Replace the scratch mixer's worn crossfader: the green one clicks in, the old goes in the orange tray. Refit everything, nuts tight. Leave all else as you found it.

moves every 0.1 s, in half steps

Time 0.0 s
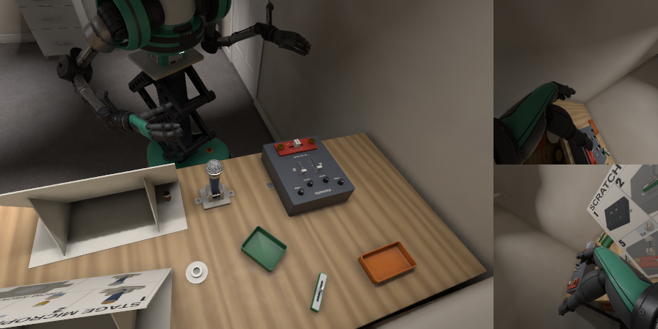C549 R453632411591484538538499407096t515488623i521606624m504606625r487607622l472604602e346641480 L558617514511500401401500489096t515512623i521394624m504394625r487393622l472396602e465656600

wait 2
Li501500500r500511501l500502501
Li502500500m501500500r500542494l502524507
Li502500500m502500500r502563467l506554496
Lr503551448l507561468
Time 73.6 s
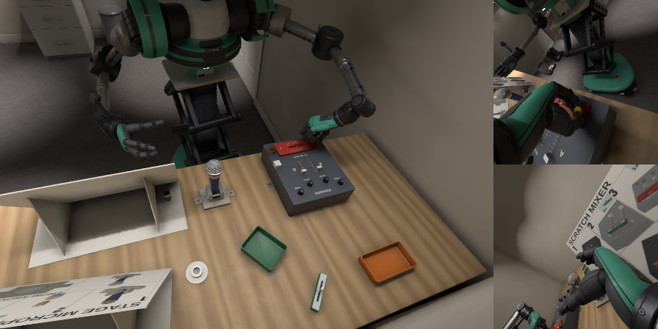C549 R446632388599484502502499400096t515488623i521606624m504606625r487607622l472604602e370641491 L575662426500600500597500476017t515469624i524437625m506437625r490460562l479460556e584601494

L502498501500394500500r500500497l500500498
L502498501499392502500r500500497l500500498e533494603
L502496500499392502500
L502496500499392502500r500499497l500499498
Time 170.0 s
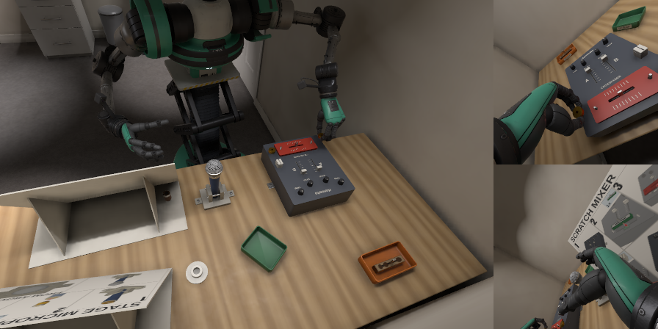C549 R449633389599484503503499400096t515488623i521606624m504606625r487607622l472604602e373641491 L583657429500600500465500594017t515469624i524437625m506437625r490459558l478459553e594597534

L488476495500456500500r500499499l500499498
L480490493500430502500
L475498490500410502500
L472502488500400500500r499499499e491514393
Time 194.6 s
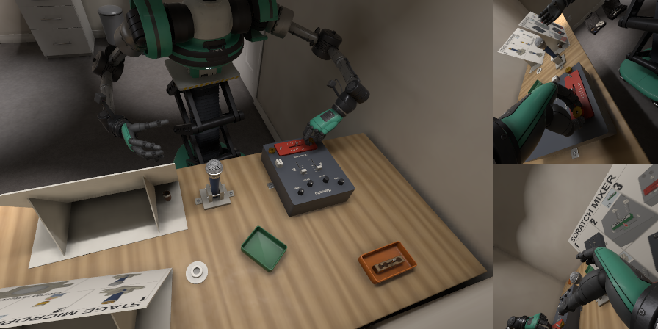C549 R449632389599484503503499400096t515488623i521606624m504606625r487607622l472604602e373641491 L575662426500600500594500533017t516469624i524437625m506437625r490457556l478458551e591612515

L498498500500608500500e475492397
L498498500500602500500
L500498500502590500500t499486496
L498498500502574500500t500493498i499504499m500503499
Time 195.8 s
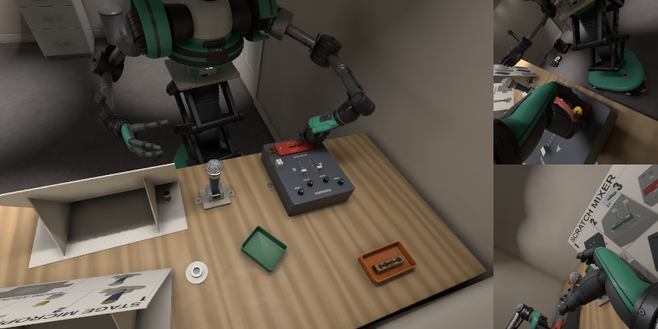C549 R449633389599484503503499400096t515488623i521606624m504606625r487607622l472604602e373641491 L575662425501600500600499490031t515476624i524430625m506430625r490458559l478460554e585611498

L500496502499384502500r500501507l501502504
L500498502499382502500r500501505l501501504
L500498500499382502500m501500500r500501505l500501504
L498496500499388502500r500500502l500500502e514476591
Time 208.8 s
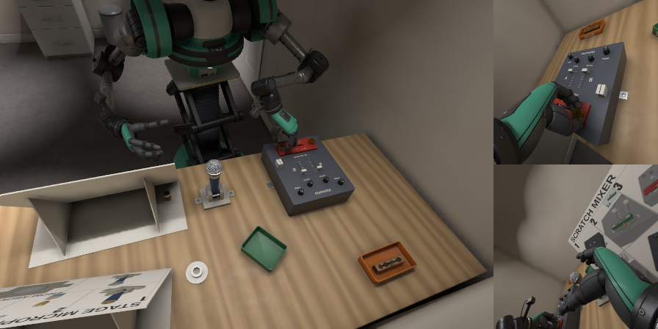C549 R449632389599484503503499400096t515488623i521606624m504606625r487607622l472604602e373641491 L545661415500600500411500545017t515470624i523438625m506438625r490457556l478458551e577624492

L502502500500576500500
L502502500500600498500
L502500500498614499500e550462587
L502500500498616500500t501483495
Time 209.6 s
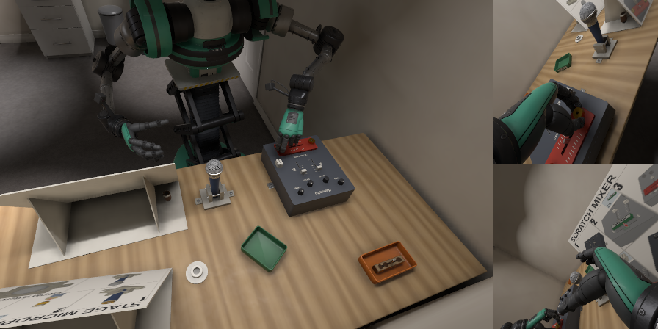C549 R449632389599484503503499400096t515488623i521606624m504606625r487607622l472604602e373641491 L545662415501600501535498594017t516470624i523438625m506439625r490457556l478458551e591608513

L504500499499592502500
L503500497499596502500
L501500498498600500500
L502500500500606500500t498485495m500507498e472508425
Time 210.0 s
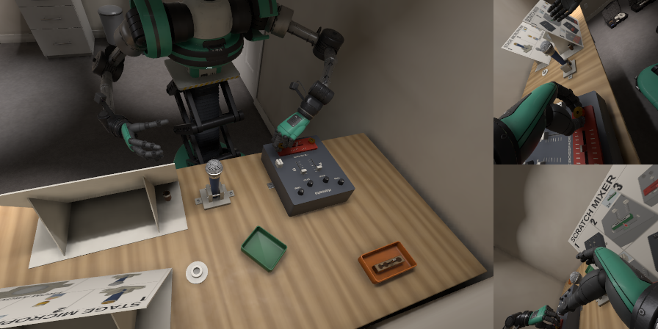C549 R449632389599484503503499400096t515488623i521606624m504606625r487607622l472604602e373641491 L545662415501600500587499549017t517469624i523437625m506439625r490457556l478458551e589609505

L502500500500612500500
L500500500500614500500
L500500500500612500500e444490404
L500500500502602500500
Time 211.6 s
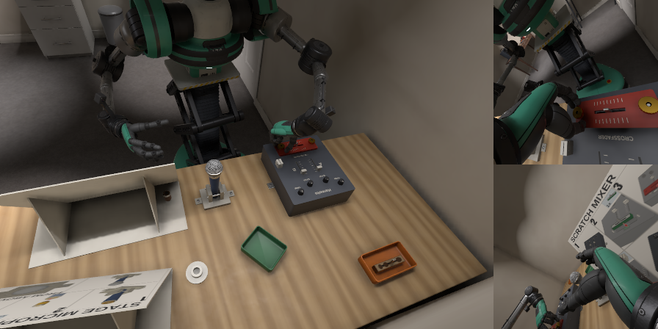C549 R449632389599484503503499400096t515488623i521606624m504606625r487607622l472604602e373641491 L545661415500600500569500427033t516477624i524429625m506428626r490460563l478460555e570607475

L500498500500434500500r500500502
L502498501500402500500r500500502l501501502
L502496501499386502500l500500501e564510594
L502496501499382502500
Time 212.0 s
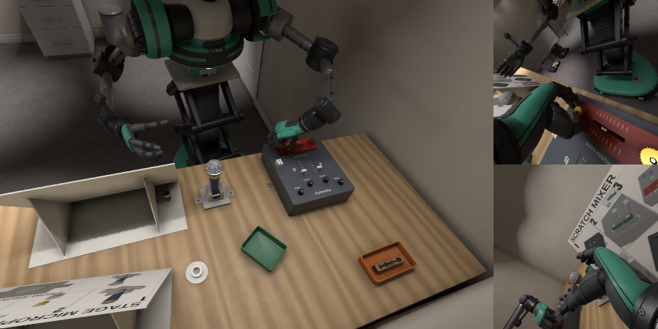C549 R449632389599484503503499400096t515488623i521606624m504606625r487607622l472604602e373641491 L545662415501600500598499482034t516477624i524429625m506428626r490460566l479462558e581609488

L500496502499382502500l500499501
L498498500499384502500e541492595
L498498500499394502500l500499501
L498498500499404502500
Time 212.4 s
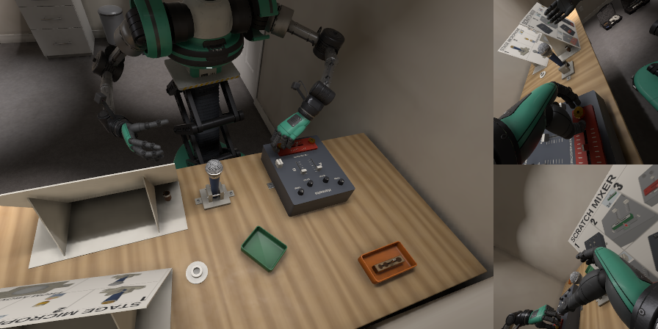C549 R449632389599484503503499400096t515488623i521606624m504606625r487607622l472604602e373641491 L545661415501600501579499561034t516477624i524429625m506428626r490460566l479461559e590607507

L498500500499408502500l500500501
L498498499498410500500e503516530
L498498500498410500500e492552518
L500500500498404500500e484564500
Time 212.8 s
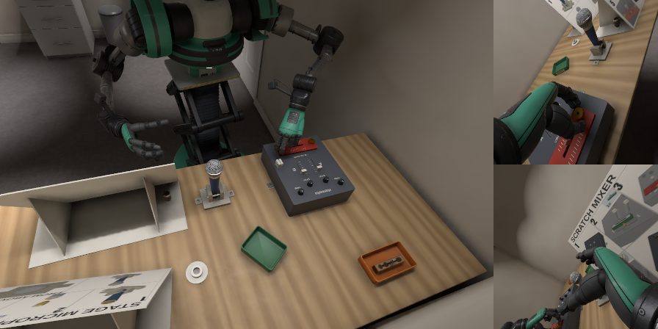C549 R449632389599484503503499400096t515488623i521606624m504606625r487607622l472604602e373641491 L545661415500600501525499597034t516477624i524429625m506428626r490460566l479461560e590611514

L502502500500394500500
L500498498500386498500
L500498498500384498500t499499500m500502499
L498500499500392498500t499495500i500504500m500506499
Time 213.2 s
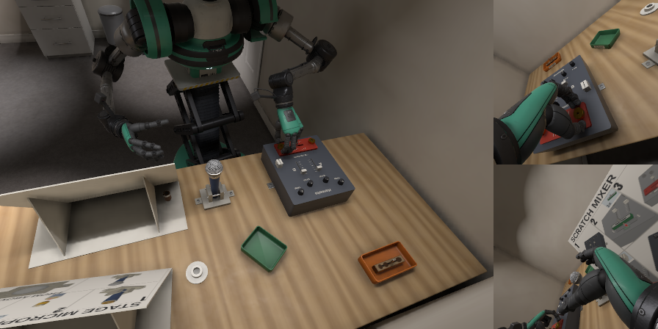C549 R449632389599484503503499400096t515488623i521606624m504606625r487607622l472604602e373641491 L545661415499600500447499585033t515477624i524429625m506429626r490460566l479461560e585621504

L498500500502406500500
L498500500502428500500t500495500i500504500m500504500
L500500500501448498500t500496500i500504500m500504500e467510457
L500500502501468498500t500498500i500504500m500504500
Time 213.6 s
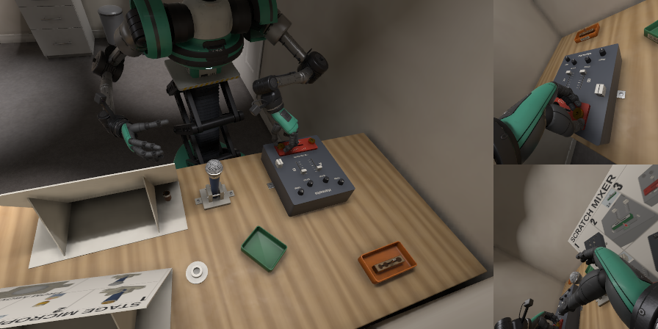C549 R449632389599484503503499400096t515488623i521606624m504606625r487607622l472604602e373641491 L545661415499600499410500544023t515472625i524434625m506435625r490460566l479461560e576626492

Lt500501500i500504500m500504500
Li500504500m500499500
L500500500502500500500i500505500
Lt501494498i500501499m500502499
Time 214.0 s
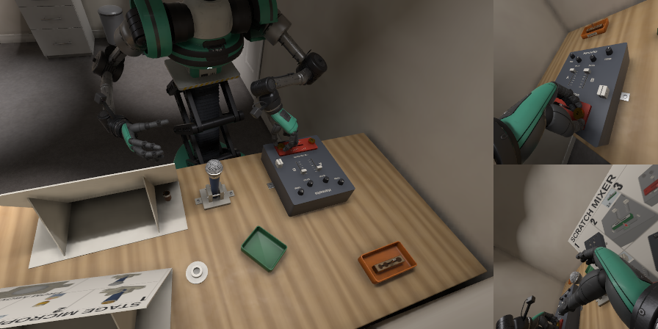C549 R449632389599484503503499400096t515488623i521606624m504606625r487607622l472604602e373641491 L545661415500600500408500539022t515473625i524438626m506436625r490460566l479461560e575626491

L498500500500502500500t501488497i499503498m500506498r500500497l501500498
L498500500500532500500t501491498i499502499m500505499
L500498498500574500500t501492498i499504499r500500497l501500497
L500496500500598500500t501491498i499505499m500505499r500500497l501500497e555466575
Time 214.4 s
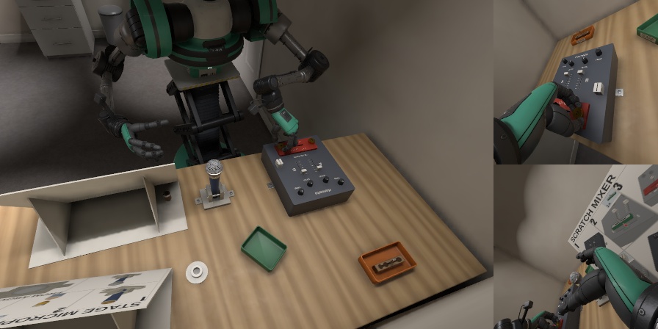C549 R449632389599484503503499400096t515488623i521606624m504606625r487607622l472604602e373641491 L544661415500600501421500561018t515471624i524438625m506437625r490460563l479461557e579625496

L500496500498606499500t501488497i499506498m500506498r500500497
L500498498498608499500t501486496i499507498r500500497l500500498
L498496500500606500500t500484496m500507497r500500497l500500498
L500496500500604500500t501483495i499507498l500500498
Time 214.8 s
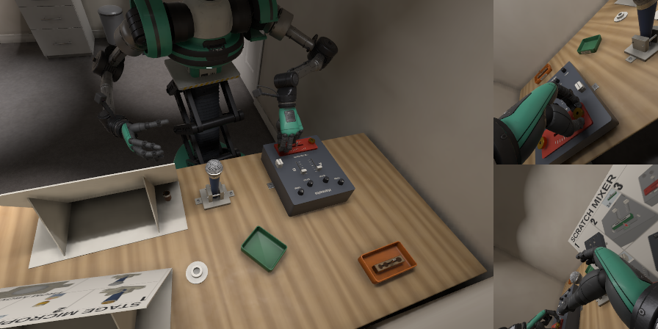C549 R449632389599484503503499400096t515488623i521606624m504606625r487607622l472604602e373641491 L544662415501600501486499599017t515470624i524438625m506438625r490460560l479461554e588617511

L500496500499600502500r500499497l500499498e518464524
L501496498499598502500l500499498
L501496498499596502500
L501496498498598500500
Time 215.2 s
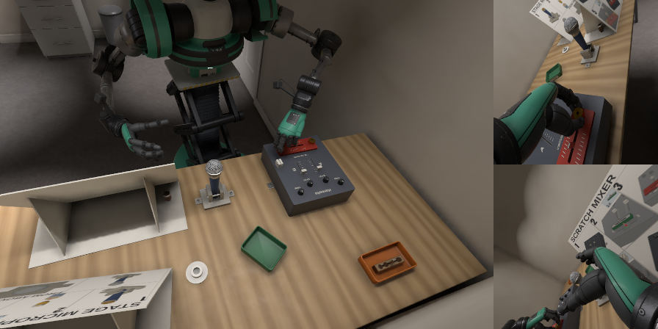C549 R449632389599484503503499400096t515488623i521606624m504606625r487607622l472604602e373641491 L545662415501600501556499583017t516470624i524438625m507438625r491459557l479460552e590613512

L502498500500602500500t500484495r499499499l500499499
L502498500500606502500
L501498498500608502500e467500415
L502498500500608500500m499508496r500498499l500499500
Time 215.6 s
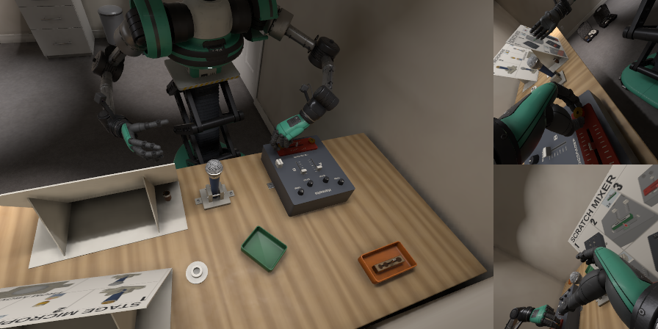C549 R449632389599484503503499400096t515488623i521606624m504606625r487607622l472604602e373641491 L545662415500600500598500521017t516470624i524437625m507438625r490458556l478459551e585614498

L500498500500606500500t499485495e455480406
L500498500502604500500
L502498500501594498500
L502498500501580498500t499492498i499505498m500505498
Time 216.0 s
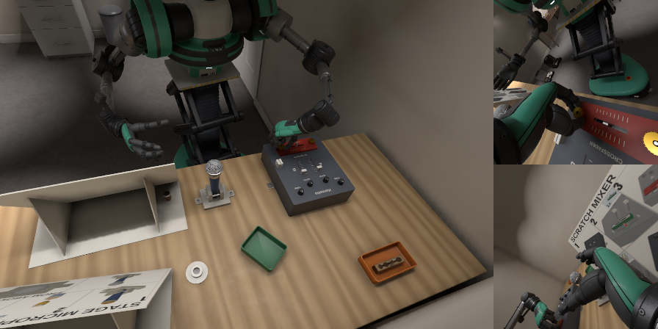C549 R449632389599484503503499400096t515488623i521606624m504606625r487607622l472604602e373641491 L545661415499600499586500450017t515469624i524437625m506437625r490457556l478458551e575611481

L500498500501560498500t500499500i500501500m500501500e467480457
L500498500501542498500t501501500i500499500m500499500
Lt500501500i500499500
L502498501502502500500t500502500i500498500m500498500e500492498
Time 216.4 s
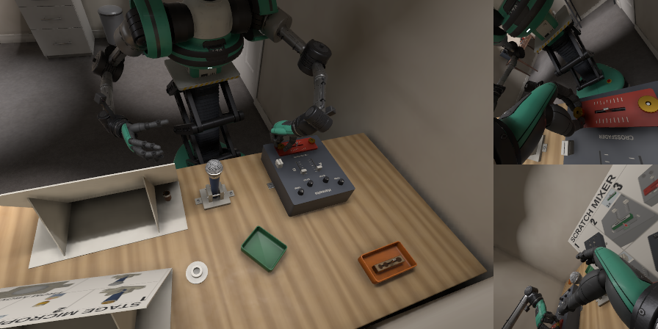C549 R449632389599484503503499400096t515488623i521606624m504606625r487607622l472604602e373641491 L545661415500600500566500425021t516471624i524435626m506436625r490457556l478458551e570608475

L500500502502484500500t500503500i500498500m500498500e510490508
L500500500500460500500t500506500i500494500m500494500r500502502l500501502
L500498500500424500500i500495500r500501504l501502503
L500498502500394500500t499503500r500502507l501502506
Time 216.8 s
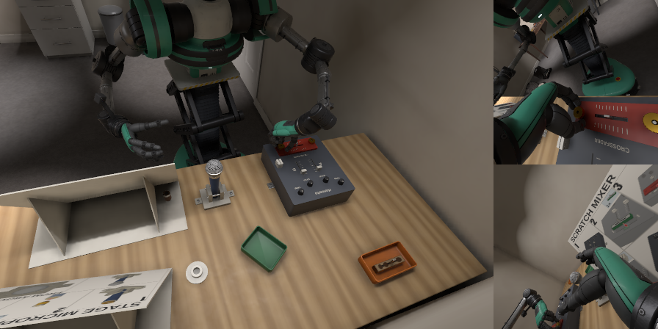C549 R449633389599484503503499400096t515488623i521606624m504606625r487607622l472604602e373641491 L545661415500600500586500448031t516476624i524430626m506430625r490458558l478459553e575608480

L500498502500384502500l500500504
L500498502499382502500r500501502l500500503e557508601
L500498500499382502500r500500502l500500502
L498498500499386502500r500500502
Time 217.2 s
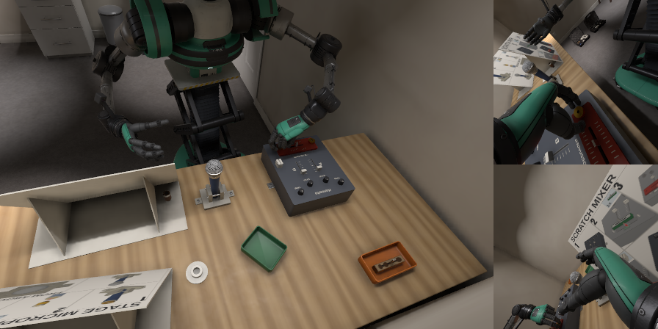C549 R449632389599484503503499400096t515488623i521606624m504606625r487607622l472604602e373641491 L545661415501600501595499531033t515477624i524429626m506429625r490459563l478460557e587610500

L498498500499394502500
L496498501499402502500r500500502l500500501
L496498501499408502500
L496500501499410502500e498526525
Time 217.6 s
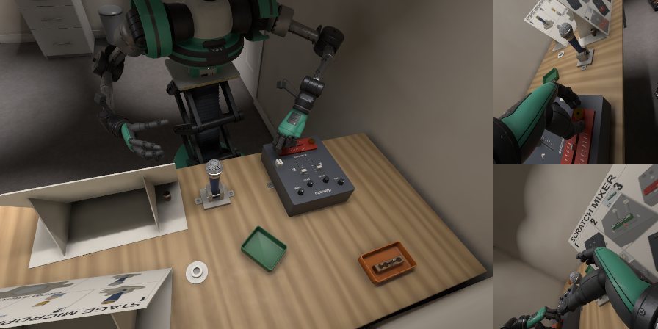C549 R449632389599484503503499400096t515488623i521606624m504606625r487607622l472604602e373641491 L545661415500600501549499587033t515477624i524429626m506429625r490459565l478460559e591608512

L498500499498406500500l501501501e484564510
L500502500500396500500
L500500498500386500500
L500496498500382498500
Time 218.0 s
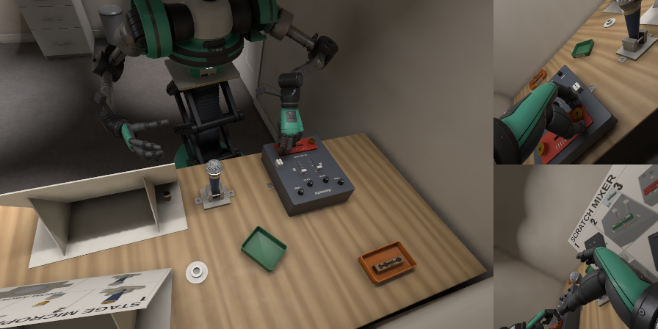C549 R449632389599484503503499400096t515488623i521606624m504606625r487607622l472604602e373641491 L544662415499600501477499597033t515477624i524429626m506429625r490459566l479461560e587619510

L498498499500386498500t500497500i500505500m501504500e456534418
L498500500500400498500t500496500i500506500m501505500
L498500500502416500500t500496500i500506500m500505500
L498500500502436500500t500496500i500506500m500505500
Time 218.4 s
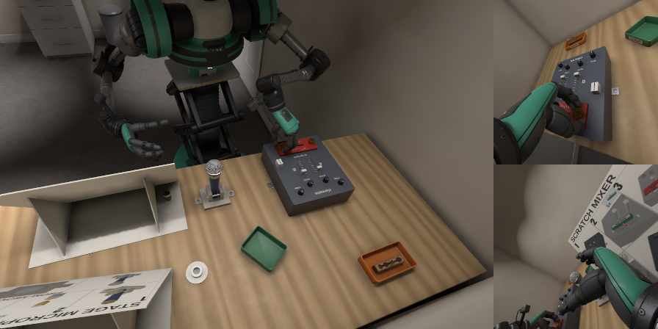C549 R449632389599484503503499400096t515488623i521606624m504606625r487607622l472604602e373641491 L544661415499600499417500556024t515474624i524435626m507434625r490459566l479461560e578626495

L498500500502458500500t500497500i500506500m500505500e472508461
L499500502501478498500t500497500i500506500m500501500
Lt500499500i500502499
L499500502502500500500t500495499i499503499m500504498l500500499
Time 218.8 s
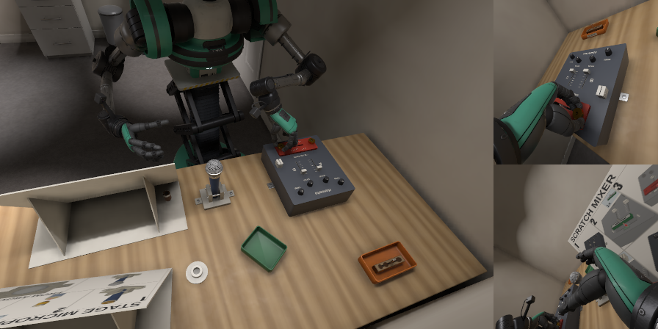C549 R449633389599484503503499400096t515488623i521606624m504606625r487607622l472604602e373641491 L544661415500600499408501539020t515471624i525439626m506435626r490459566l479461560e574627490

Lt501489497i498506498m499508497r500500497l500500498
L498500500t501484495i498510497m499511496l501500497
L498500500500512500500r500500497
L500500502500552500500i498510497r500500497l501499497
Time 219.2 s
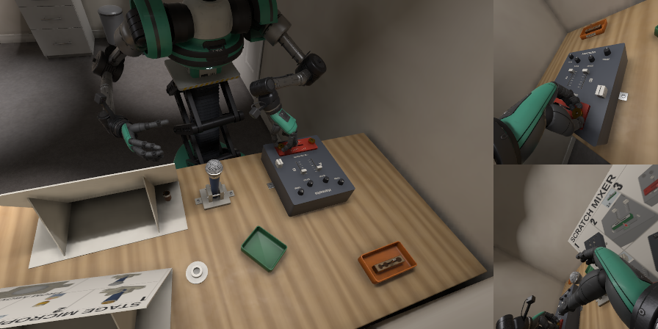C549 R449633389599484503503499400096t515488623i521606624m504606625r487607622l472604602e373641491 L544661415500600500409500542016t515469624i524440626m506436625r490459563l479461557e574627491

L500498502500590500500t501487496i498509497r500500497
L502498501500604498500r500500497l500500498e557464581
L502498501500608498500t500485495r500500497l500500498
L502498501500608500500l500500498
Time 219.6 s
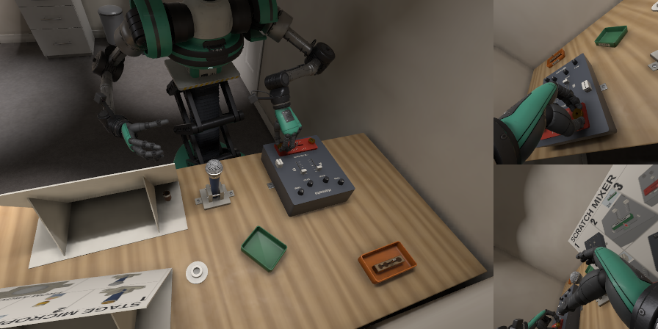C549 R449632389599484503503499400096t515488623i521606624m504606625r487607622l472604602e373641491 L544661415500600501458499591016t516470624i524441625m506438625r490460559l479461554e585620506

L502498501498606500500r500499497l500499498
L504498501498602500500l500499498
L504498501498600500500e516464515
L506498499498598500500t498484495r499499499l500499499
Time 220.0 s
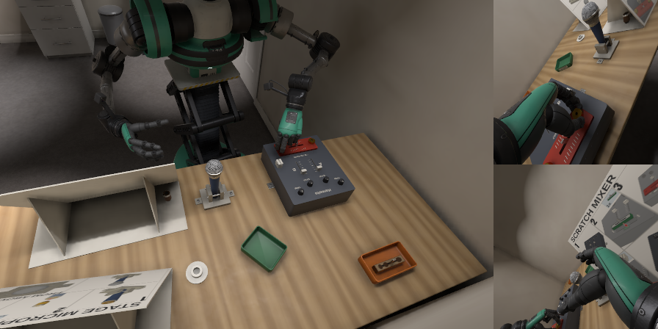C549 R449632389599484503503499400096t515488623i521606624m504606625r487607622l472604602e373641491 L544662416501600501532499595016t516470624i524440625m506437625r491459557l479459552e590614513

L505498497498596500500
L505498497498600500500
L507498496498604500500
L505498495500606500500
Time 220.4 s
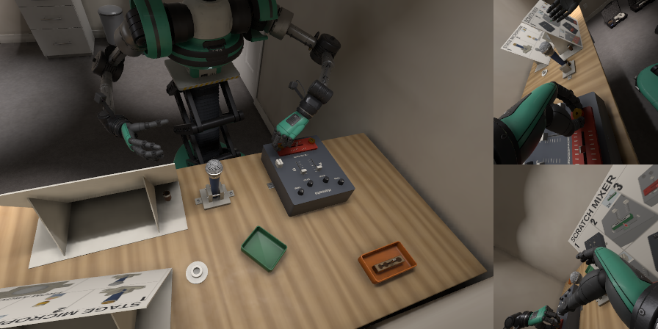C549 R449632389599484503503499400096t515488623i521606624m504606625r487607622l472604602e373641491 L544662416501600500587499549016t516470624i524440625m506437625r490458556l478459551e587614505

L505498495500608500500
L503500495500608500500e455486406
L503500495500606500500e453472406
L503500495500600500500t497485495r500499499
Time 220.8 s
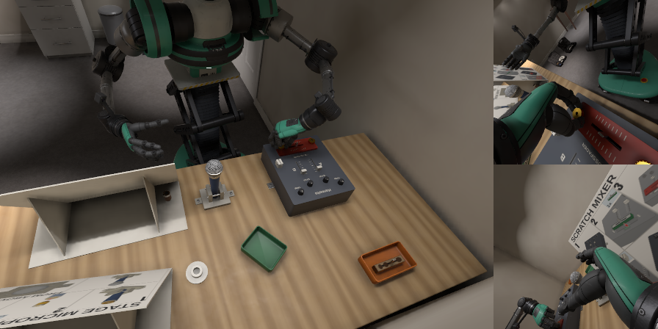C549 R449632389599484503503499400096t515488623i521606624m504606625r487607622l472604602e373641491 L545662416500600500596500473016t516469624i524440625m506437625r490458556l478459551e579612487

L501500496500588500500t497487496i499508497m500507497
L501500496500570498500t499495499i499503499m500503499r500499500
L499500496500552498500t501500500i500499500m500501500r500501500e471478464
L499500496500530498500t501501500m500499500
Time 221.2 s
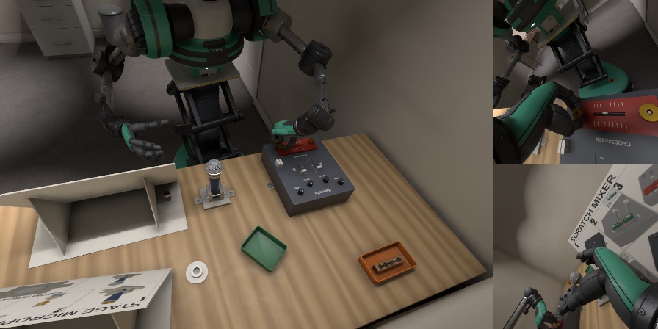C549 R449632389599484503503499400096t515488623i521606624m504606625r487607622l472604602e373641491 L545661416500600500570500428018t517470624i524439626m506436626r490458556l478459551e571609476

L500500498500512500500t500502500i500499500m500499500
L500500498502492500500t499503500i499499500m500498500e502496501
L500500498500476500500t499505500i499496500m500496500r500500501e515494511
L500498500500442500500t499506500i499491499m500494499r500501504l501502503
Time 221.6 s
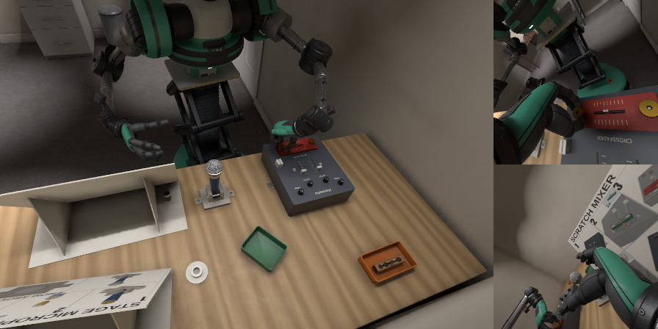C549 R449633389599484503503499400096t515488623i521606624m504606625r487607622l472604602e373641491 L545662415500600500572500431024t517473624i524435626m506433626r490458556l478459551e571607476

L500498500500406500500t499504500i499491499r500501503l500502505
L500498502500388502500i500495499r500501506
L500498502499382502500i500499500
L500498500499382502500t499500500i501502500r500501503l501500502
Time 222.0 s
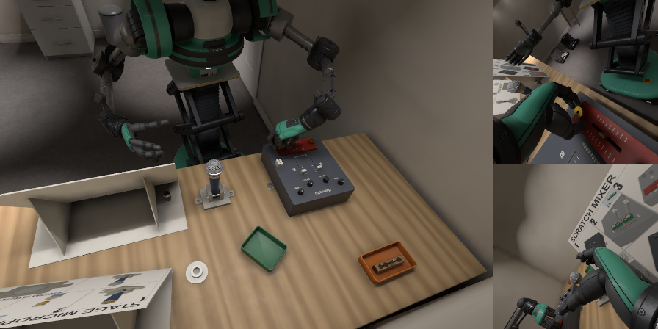C549 R449632389599484503503499400096t515488623i521606624m504606625r487607622l472604602e373641491 L545662415501600500600499499034t516477624i523428625m506429625r490460562l478461556e583611492

L500498500499382502500r500500502e544494596
L498496500499390502500r500500502l501500502
L499496502499400502500r500500502l500500502
L498498500499406502500r500500502
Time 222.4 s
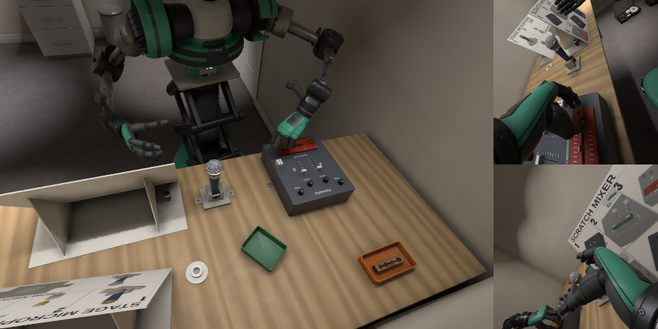C549 R449632389599484503503499400096t515488623i521606624m504606625r487607622l472604602e373641491 L545662415501600501570499572033t515477624i524429625m506429625r490460565l479461558e590609509

L498500500498408500500l500500501e504514532
L496500501498410500500e490550519
L498500500498402500500e478568501
L500500500500390500500
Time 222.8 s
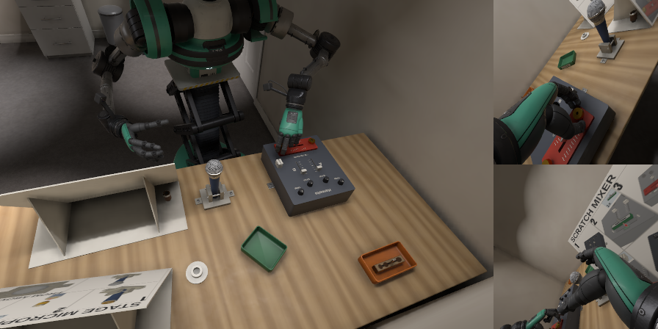C549 R449632389599484503503499400096t515488623i521606624m504606625r487607622l472604602e373641491 L544662416499600501509499600033t515477624i524429625m506429625r490460566l479461559e589617514

L500498498500384500500
L498500499500382500500e461536423
L498500499500392498500t500496500i499504500m501504500
L500500500501406498500e453522423
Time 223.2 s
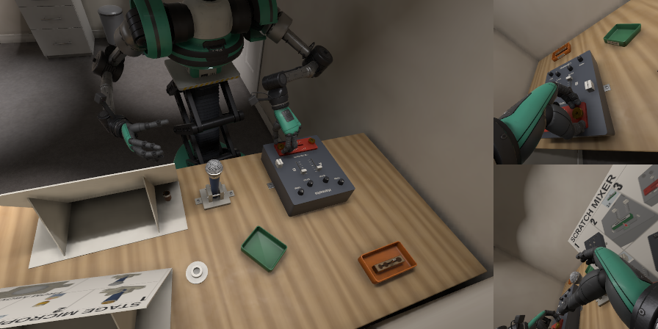C549 R449633389599484503503499400096t515488623i521606624m504606625r487607622l472604602e373641491 L544662415499600499432500574032t515477624i524430625m506429625r490460566l479461559e581625500

L499500502504428499500i500504500
L499498502504446499500t500497500i500504500m500504500
L500500500501468498500t500497500i500504500m500504500
L500500500t500497500i500504500m500499500
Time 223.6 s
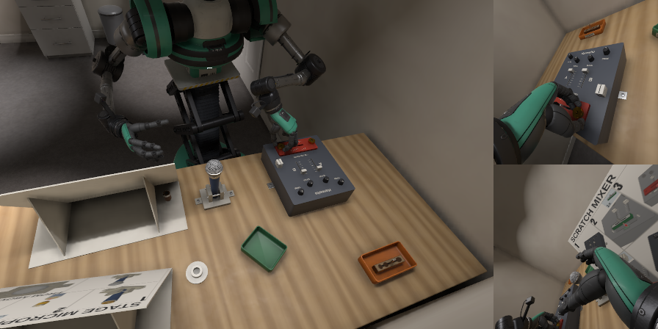C549 R449632389599484503503499400096t515488623i521606624m504606625r487607622l472604602e373641491 L544661415500600499408500540023t515472624i524435625m507434625r490460566l479461559e574628491

L499500502502498500500t500497500i500504500
Lt500497500i500499500
L500500500t500497500
L500500500500532500500t500496500
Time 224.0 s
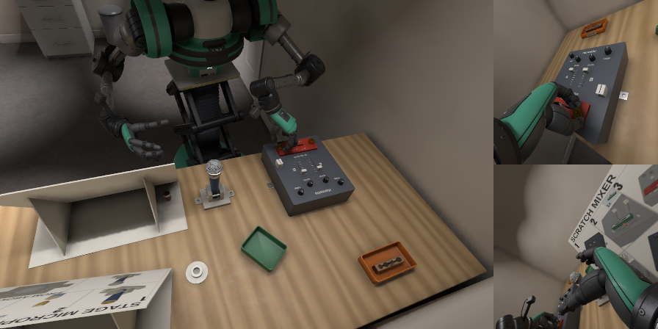C549 R449632389599484503503499400096t515488623i521606624m504606625r487607622l472604602e373641491 L544661415500600500408500539021t515469624i524435625m507432625r490460566l479461559e573628491

L502500500500574498500t500499500i500503500m500501500
L504498501500600498500t500494498i499505499m500503499r500499498l500500499e559466576
L504498501500606498500t500489496i499507498m499506498r500500497l501500497
L504498501498606500500t500484495i499507498m499507498
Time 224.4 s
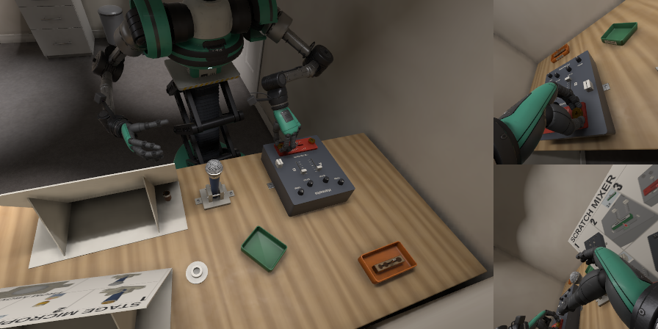C549 R449632389599484503503499400096t515488623i521606624m504606625r487607622l472604602e373641491 L544662415501600501450499586018t517469624i523438625m506434624r490460564l479461558e583622504

L506498501498608500500r500500497l501499497
L508496500498606500500i499506498r500500497e526462549
L508496498498604500500r500500497l500500498e519462526
L507498496498600500500t498485495r500500497l500500498e511470503
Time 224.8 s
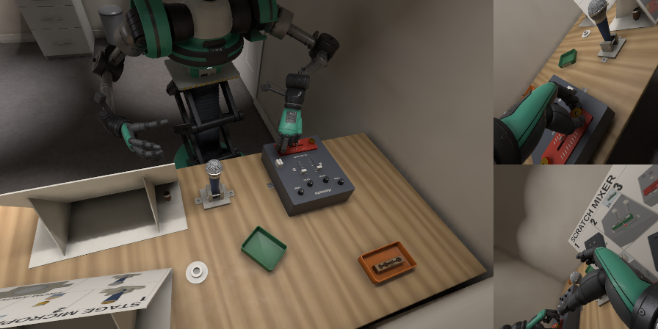C549 R449632389599484503503499400096t515488623i521606624m504606625r487607622l472604602e373641491 L544662416501600502525498597016t518468624i523439625m506435624r490460561l479460555e589615514

L507496496498598500500l500500498
L507496494498600500500r500499497l500499498
L507496494498604500500
L505496495498606500500t496485495i499507498l500499498
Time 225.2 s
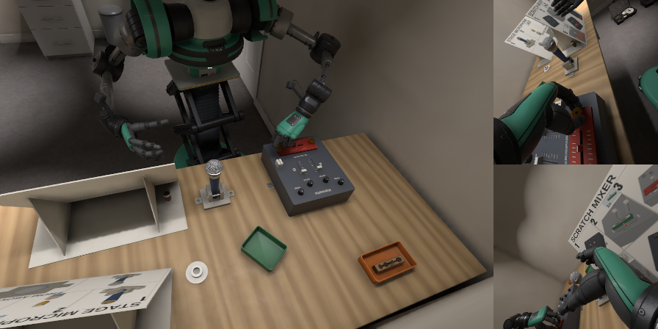C549 R449632389599484503503499400096t515488623i521606624m504606625r487607622l472604602e373641491 L545662416501600501583499555016t519467624i524438625m506435624r490459558l479459552e588614507

L504498493499606502500r499499499
L502498493500608502500
L501498494500608500500e454476404
L499498494500602498500t495487496r500498499l500499500
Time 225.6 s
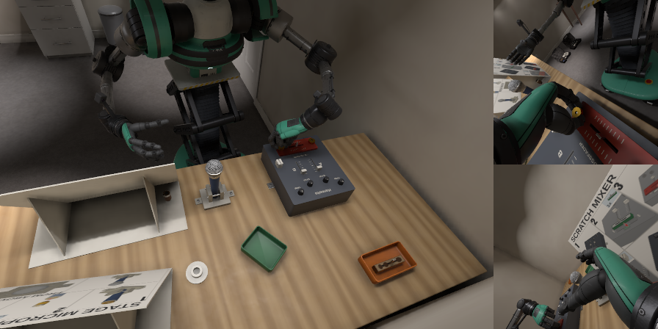C549 R449632389599484503503499400096t515488623i521606624m504606625r487607622l472604602e373641491 L545662416500600500598500480016t518467624i524438625m506435625r490459557l478459551e580614488

L499498494500594498500
L497498497500578500500t498493498i499504499m500503499r500499500
L497498497500560500500t501499500i500501500m500501500r500501500l500501500e467478458
L495498497500540500500t501501500i500499500m500499500
